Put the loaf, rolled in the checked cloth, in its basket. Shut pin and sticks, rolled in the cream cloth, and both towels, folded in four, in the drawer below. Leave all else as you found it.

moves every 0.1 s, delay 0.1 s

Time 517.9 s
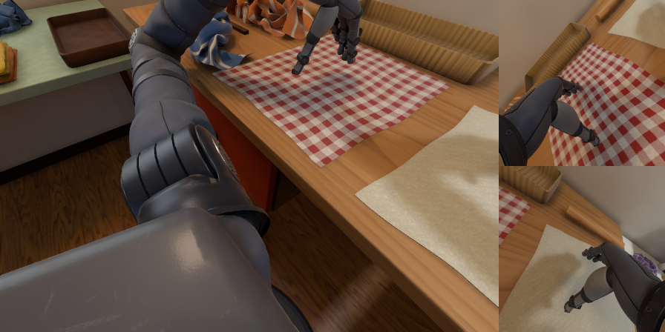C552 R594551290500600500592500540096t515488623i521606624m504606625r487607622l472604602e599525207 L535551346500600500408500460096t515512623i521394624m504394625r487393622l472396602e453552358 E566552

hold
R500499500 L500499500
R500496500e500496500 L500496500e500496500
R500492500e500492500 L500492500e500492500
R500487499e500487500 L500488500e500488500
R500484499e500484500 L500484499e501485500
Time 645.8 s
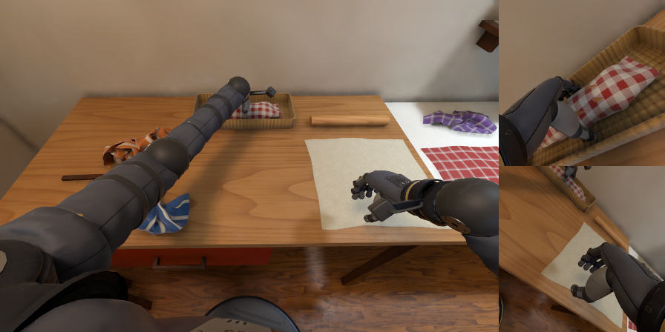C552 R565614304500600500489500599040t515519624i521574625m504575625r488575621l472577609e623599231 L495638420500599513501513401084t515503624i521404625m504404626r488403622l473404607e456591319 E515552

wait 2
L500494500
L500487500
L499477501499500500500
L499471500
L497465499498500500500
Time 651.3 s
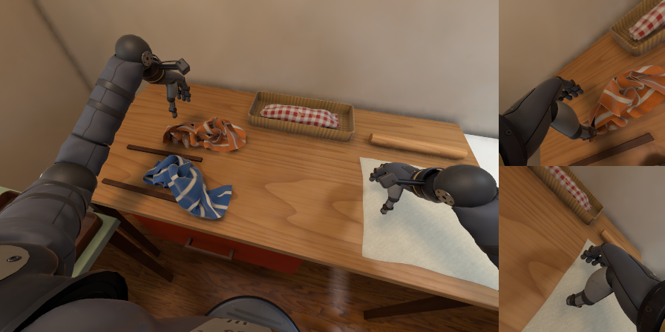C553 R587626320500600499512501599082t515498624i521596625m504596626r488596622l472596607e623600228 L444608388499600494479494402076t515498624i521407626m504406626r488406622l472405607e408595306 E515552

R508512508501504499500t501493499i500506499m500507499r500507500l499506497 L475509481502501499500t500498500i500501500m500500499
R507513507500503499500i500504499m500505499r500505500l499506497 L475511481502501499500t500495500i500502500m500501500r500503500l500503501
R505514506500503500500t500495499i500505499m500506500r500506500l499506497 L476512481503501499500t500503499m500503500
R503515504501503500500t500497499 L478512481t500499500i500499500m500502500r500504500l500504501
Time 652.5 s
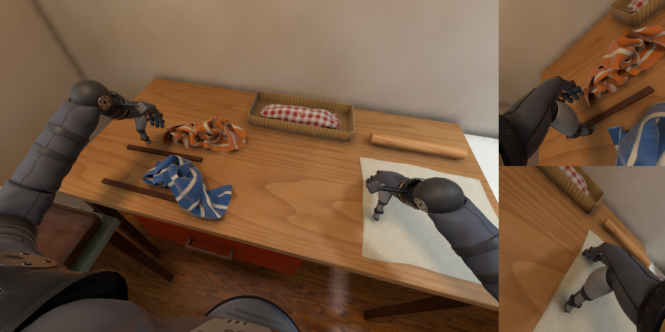C552 R591640324500600501519499598096t515488623i521606624m504606625r487607622l472604602e619605227 L425620371500600500477500403059t515488624i521413626m504415625r488415622l472413609e387600280 E515552

R500500500 Lt500503500i500502500m500501500
R500501500
R500502500
R500503500
R500503500
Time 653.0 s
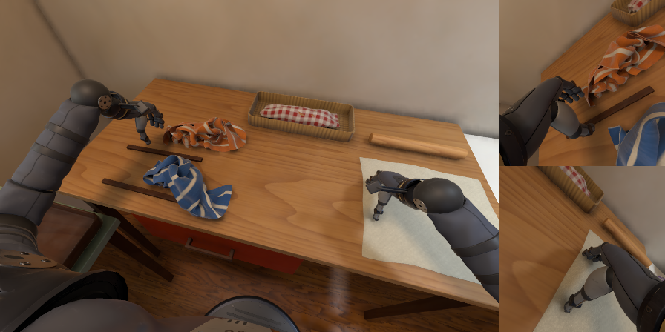C552 R591641324500600501519499598096t515488623i521606624m504606625r487607622l472604602e619605227 L425620371500600500477500403059t515490624i521416626m504416625r488415622l472413609e387599280 E515552

R500503500
R500504499
hold
Rm501500500
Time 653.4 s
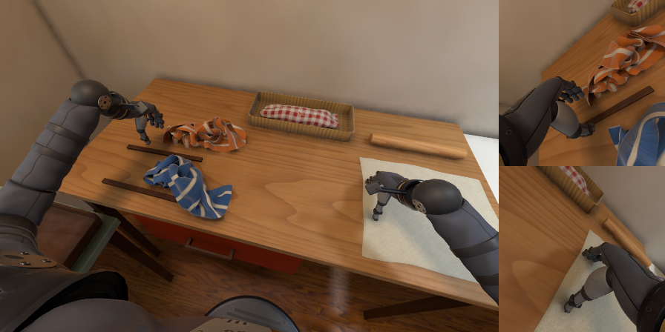C552 R591641324500600502519498598096t515488623i521606624m504607625r487607622l472604602e619606227 L425620371500600500477500403060t515491624i521416626m504416625r488415622l472413609e388600280 E515552

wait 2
R499503500
hold
R497503500
R495503501
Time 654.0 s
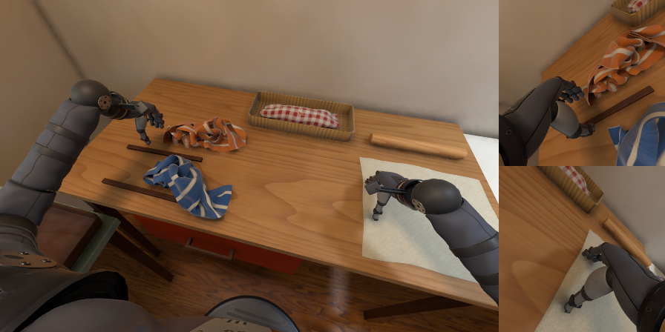C552 R591641324501600502519498598096t515488623i521606624m504606625r487607622l472604602e619606227 L425620371500600500477500403060t515491624i521416626m504416625r488415622l472413609e387600280 E515552

R492503502
R491503502
R489503502t501501500
R488503502m501499501
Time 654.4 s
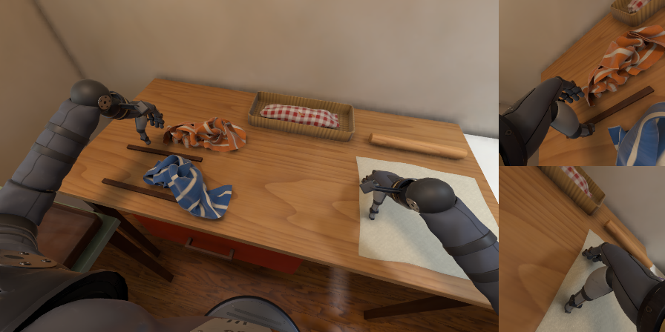C552 R588641325501600502519498598096t514488623i521606624m504607625r487607622l472604602e618607228 L425620371500600500477500403060t515491624i521416626m504416625r488415622l472413609e388600280 E515552

R486503503t502500499
R484503504t502498499
R483504504t501496499
R482503504t500498500
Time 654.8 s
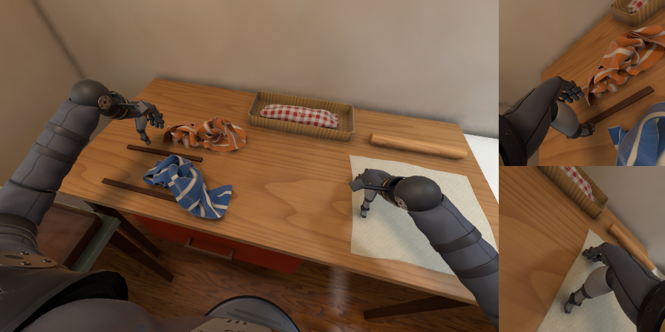C552 R582641327501600502519498598096t516487622i521606624m504607625r487607622l472604602e615609231 L425620371500600500477500403060t515491624i521416626m504416625r488415622l472413609e387600280 E515552

R480503504t499501501m501498501
R479504504t500502501
R478504505t500502501m501497501
R477503505t501502501
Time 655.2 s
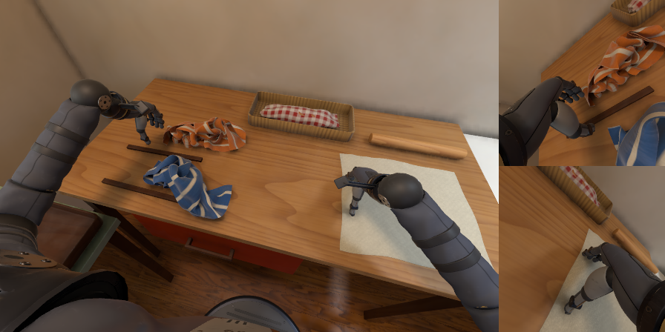C552 R574641328501600502520498598096t514486622i521606624m504608625r487607622l472604602e611612235 L425620371500600500477500403060t515491624i521416626m504416625r488415622l472413609e387600280 E515552

R476503505t502503501
R475504506m501497500
R474504506m501497500
R474503506m501497500
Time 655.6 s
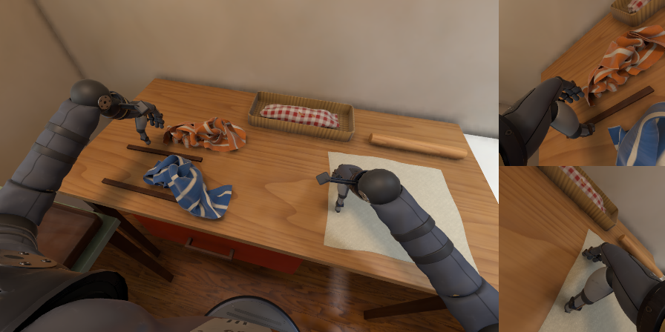C552 R565641331501600502519498598096t514488623i521606624m504606625r487607622l472604602e605615241 L425620371500600500477500403060t515491624i521416626m504416625r488415622l472413609e387600280 E515552

R473503506
R473503506
R473503506t502501501
R473503506m501499501
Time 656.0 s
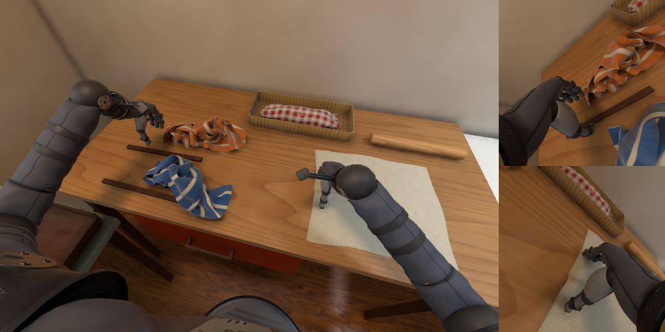C552 R554641333501600502519498598096t514488623i521606624m504605625r487607622l472604602e598618247 L425620371500600500477500403060t515491624i521416626m504416625r488415622l472413609e387600280 E515552

R472503507
R472503507t502502501
R473503506
R473503506
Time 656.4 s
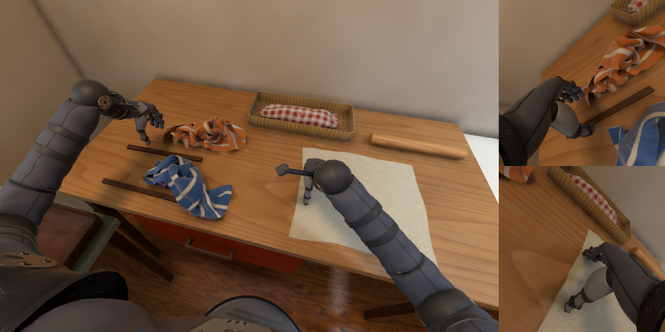C552 R543641336501600502519498598096t515488623i521606624m504606625r487607622l472604602e589620253 L425620371500600500477500403060t515491624i521416626m504416625r488415622l472413609e387600280 E515552

R473503506m501499501
R474503506
R474503506
R475503506
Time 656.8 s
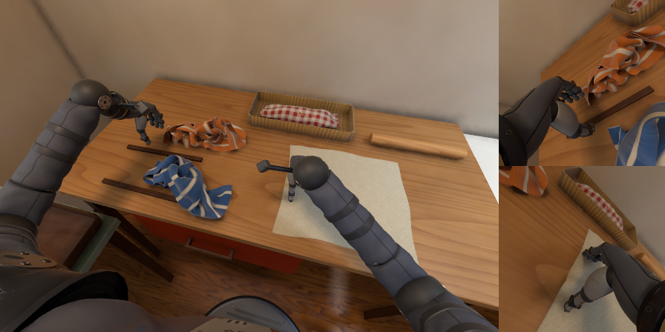C552 R532641339501600502519498598096t516488623i521606624m504607625r487607622l472604602e581620258 L425620371500600500477500403060t515491624i521416626m504416625r488415622l472413609e387600280 E515552

R476503506t501501500
R477503505
R478503505t501500500m502498501
R479503505
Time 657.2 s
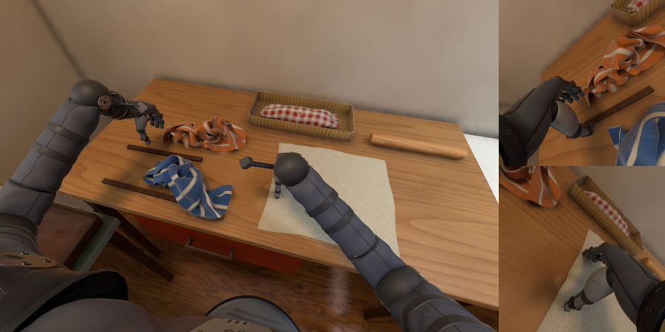C552 R523641341501600502519498598096t516489623i521606624m504607625r487607622l472604602e573620263 L425620371500600500477500403060t515491624i521416626m504416625r488415622l472413609e387600280 E515552

R480503505
R482503504t500501500
R483503503t500501500m501498500
R484503503m500497500
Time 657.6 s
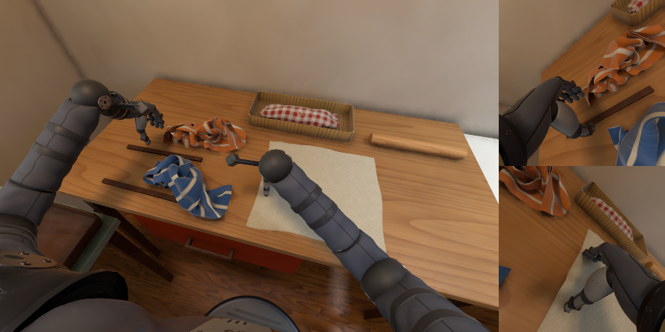C552 R515641344501600502519498598096t516488623i521606624m505607626r487607622l472604602e567619266 L425620371500600500477500403060t515491624i521416626m504416625r488415622l472413609e387600280 E515552

R486503503
R487503503
R489503503
R490503502
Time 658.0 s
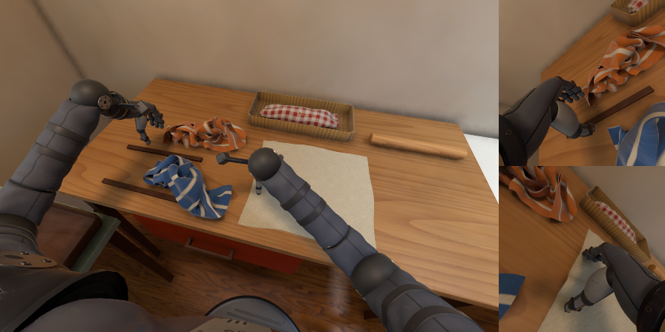C552 R509641345501600502519498598096t515488623i521606624m504606625r487607622l472604602e562619268 L425620371500600500477500403060t515491624i521416626m504416625r488415622l472413609e387600280 E515552

R492503501m501499501
R494504501t501501500
R496504501t501502500
R497504500
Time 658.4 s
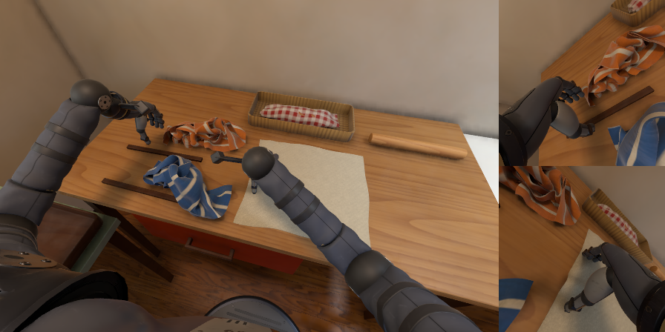C552 R507641346501600502519498598096t515488623i521606624m504606625r487607622l472604602e559618269 L425620371500600500477500403060t515491624i521416626m504416625r488415622l472413609e387600280 E515552

Rt501503501
hold
Rt501503501
hold
R500504500
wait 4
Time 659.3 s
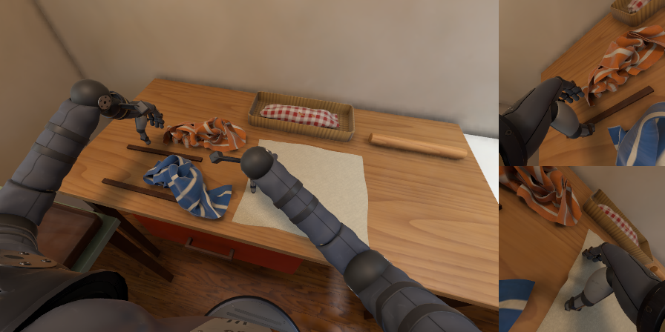C552 R506641346500600502519498598096t516491623i521606624m504607625r487607622l472604602e558618269 L425620371500600500477500403060t515491624i521416626m504416625r488415622l472413609e387600280 E515552

hold
Rt502502500
hold
Rm501497500
hold
hold
Rt500501500
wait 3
Rm500498501
hold
R500502500
R501495500e505494507
R502486500498501501500m500497501e511488514
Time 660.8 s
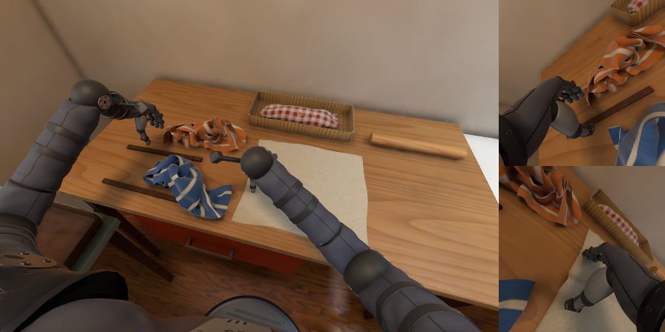C552 R506641346500600502519498598096t516491623i521606624m504606625r487607622l472604602e558618269 L425620371500600500477500403060t515491624i521416626m504416625r488415622l472413609e387599280 E515552

R505477501498501501500t499499501m500500501e516481520
R508473501t499497501i500499501m500501500r500499500l500499500e517478520
R513475501e516484513
R516480501500500500500t499500500m500499499r500498500l500499501e514491506
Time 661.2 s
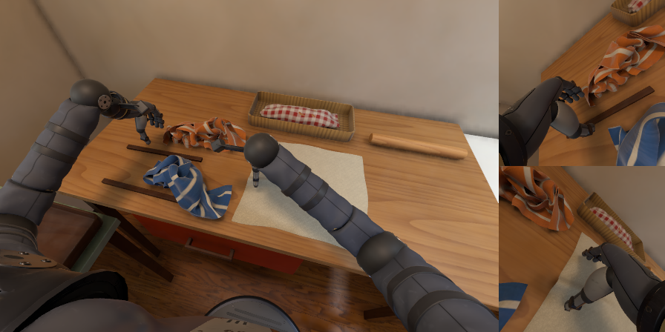C553 R508632346500600500520500598096t515489623i521604625m504605626r487606622l472603603e565611275 L425620371500600500477500403060t515491624i521416626m504416625r488415622l472413609e387600280 E515552

R522484502500501500500t500501500l501498502
R527485503501501500500t500502501i500501500m500501500r500498500l500499501
R533485504i501500500m500499500
R537486504501501499500t500502501i500501500m500499500r500498500l499500500
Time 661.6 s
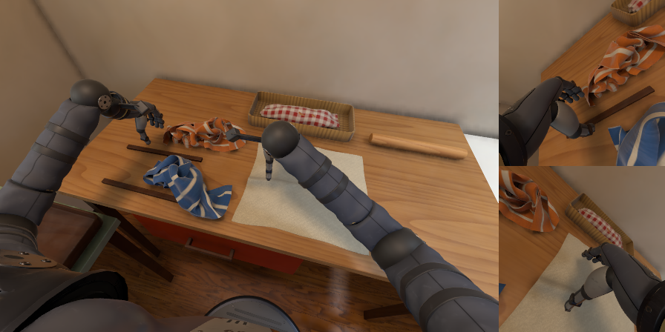C553 R518625347500600501521499598096t515490624i521603625m504605625r488604622l472602604e571608277 L425620371500600500477500403060t515491624i521416626m504416625r488415622l472413609e388599280 E515552

R540488505502501499500t500508502i500497501m500497500l500499500e530493496
R542489506t500502500i500497500m500497500r500498500l500499501e538486496 L500500500
R545490506501501500500t500506501i500497501m500499500e538485494
R547490506501501500500t500512502i500494501m500497500r500498500l500499501e534489490
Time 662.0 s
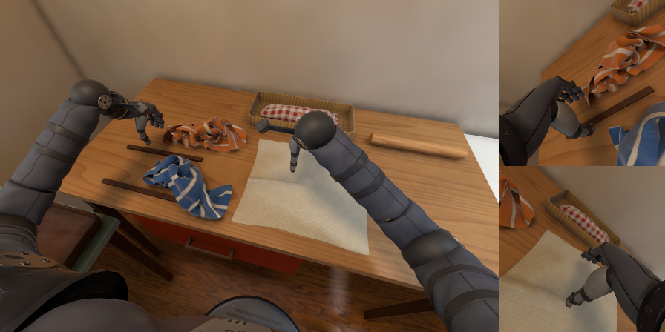C553 R536619349501600503522497597090t515496625i521599626m504602625r488602622l472601604e584605275 L425620371500600500477500403060t515491624i521416626m504416625r488415622l472413609e388600280 E515552

R548492506501501500500t499500500i500503499m500499500
R548493507502501500500t500506501i500501500m500497500r500498500l501498501
R548495507t500493498i500502499
R548495507501501499500t501500500i500498500r500498500
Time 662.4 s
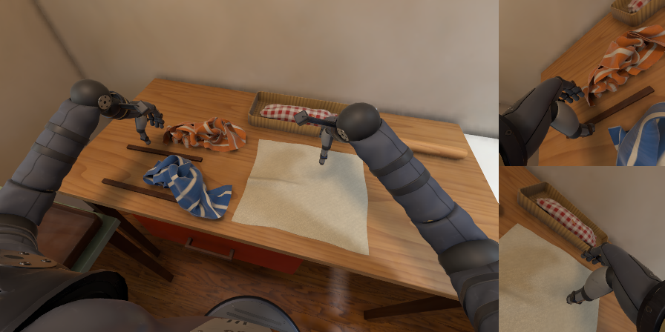C552 R556616352501600505524495597083t515502626i521599626m504599625r488600622l472599605e597601270 L425620371500600500477500403060t515491624i521416626m504416625r488415622l472413609e387599280 E515552

R547496508501501499500t501510501i500493501m500496500
R545497508t500498500i500501500m500499500r500498500l500499501
R543499507502501500500t500503500i500499500m500498500
R541499507t500493498i500501499r500498500l500498501
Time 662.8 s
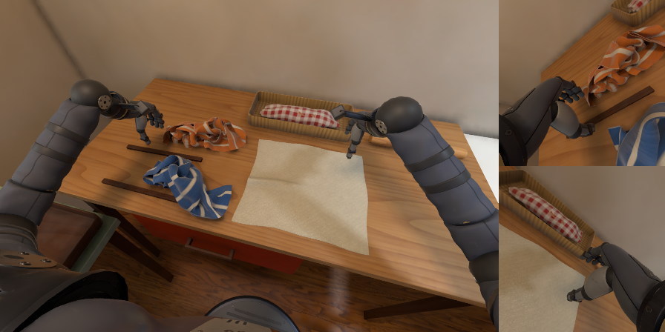C552 R576615355501600506524494597079t515503626i521596627m504597625r488598622l473598606e606598265 L425620371500600500477500403060t515491624i521416626m504416625r488415622l472413609e387599280 E515552

R540500507502500499500t500496498i500499499e515492489
R539500508502500499500t500497499i500502499m500499500r500498500e514491491
R539502508t500510501i500496501m500495500
R539503509502500500500t500503500i500499500m500499500r500498500l500499501
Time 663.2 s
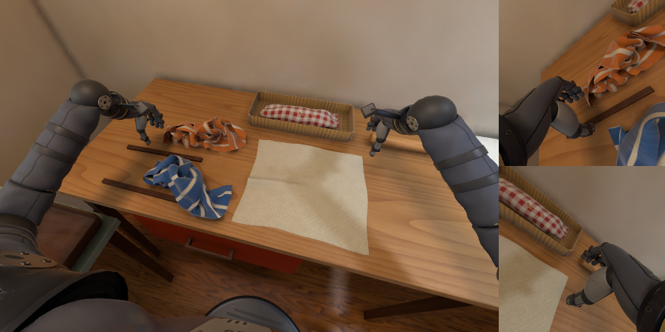C552 R593615359502600508525491596081t515499625i521596626m504595625r488596622l473596606e613595260 L425620371500600500477500403060t515491624i521416626m504416625r488415622l472413609e387599280 E515552

R539503509502500499500t500509500i500495500m500498500
R538504508502500499500t500496499i500500499r500498500l500498501
R539504509t500501500m500498500
R539505509502500500500t500496500m499500500r500498500
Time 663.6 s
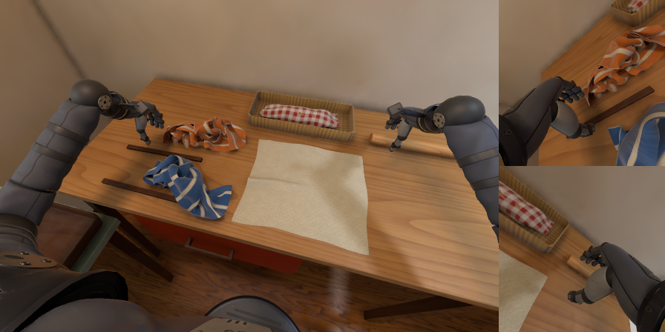C552 R609616363503599511525489596073t515505625i521593626m504593625r488594622l472595607e616593258 L425620371500600500477500403060t515491624i521416626m504416625r488415622l472413609e387600280 E515552

R539505510t500498500i500499500m500499500
R539506510502501499500t500497499i500499500r500498500l500499501
R538507510t500506500i500496501m500498500
R537509510502500499500t500501500i500497500m500498500r500498500l500498501
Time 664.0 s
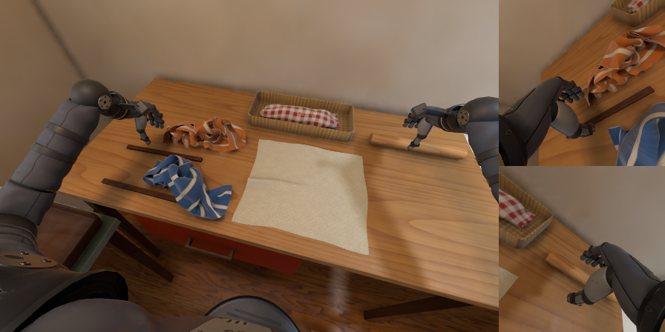C552 R626619367503599513525487596074t515503625i521592625m504592625r488592622l473593608e617590258 L425620371500600500477500403060t515491624i521416626m504416625r488415622l472413609e387600280 E515552

R536508510t500505500i500496500m500498500
R533509509t500512500i500493500m500496500
R526506507502500500500t500502500i500499500m500499500
R517505505t500495500i500502500
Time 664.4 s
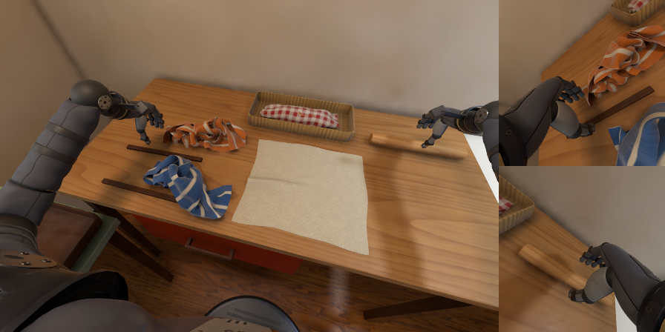C552 R640622371503599514525485596060t515512625i521586626m504588625r488590622l473592608e615587263 L425620371500600500477500403060t515491624i521416626m504416625r488415622l472413609e387600280 E515552

R509503502
hold
R500499500
hold
hold
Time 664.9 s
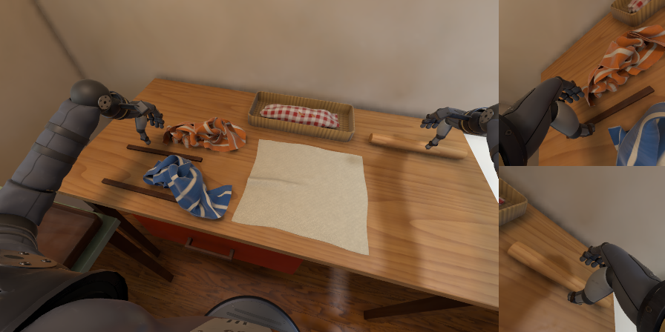C552 R644623372503599516525484596069t515505625i521589626m504589625r488590622l473591608e615586265 L425620371500600500477500403060t515491624i521416626m504416625r488415622l472413609e387600280 E515552

Lt500503500i499496500m500506498r500503500
Lt500510501i498491501m500522488r500518494l501508501
Lt501514500i496483499m501534470r501536478l504532494
Lt500516499i495484498m502531458r502539456l507548470
Lt500512498m502517468r501524454l505535455
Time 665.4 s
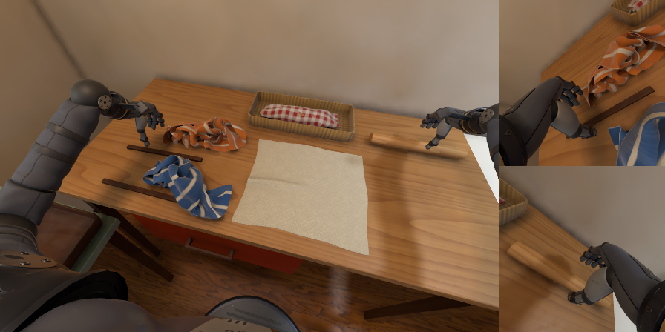C552 R644623372503599516525484596069t515505625i521589626m504589625r488590622l473591608e615586265 L425620371500600500477500403062t515500625i519405626m504440611r489436614l474426610e387600280 E515552

Ll501513460
Lt500503499i500499499m500502493r501501492l500500482
Li500499500m500500495r500500498l500499493
Lt500499500i500501500r500500498l501500498
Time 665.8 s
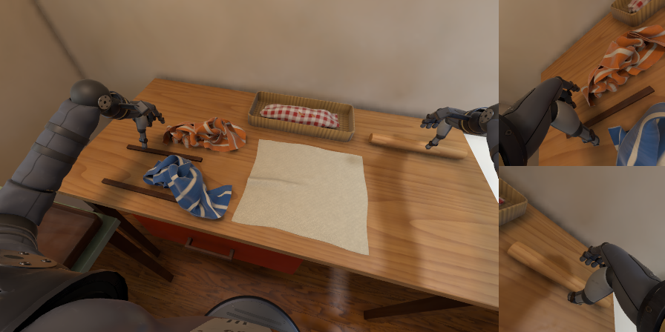C552 R644623372503599516525484596069t515505625i521589626m504589625r488590622l473591608e615586265 L425620371500600500477500403070t515512623i515395624m506457578r490460569l478461563e387600280 E515552

Ll501500498
L500501500t500495501i500505501m500500499r500500498
L500502500500499500500t500496501i500503501l500500499
L500503499t500493501i500507501
